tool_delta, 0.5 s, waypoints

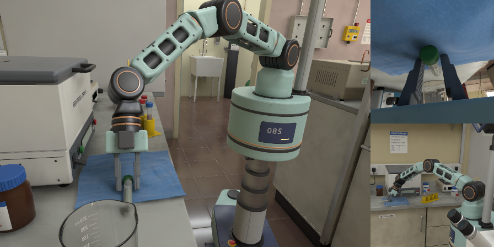R -107 309 421, 10 87 -49, 98 0 21, 26. Camera 311, 1 34 94, 100 -4 0

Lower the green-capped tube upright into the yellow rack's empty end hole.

R501501500500500500484
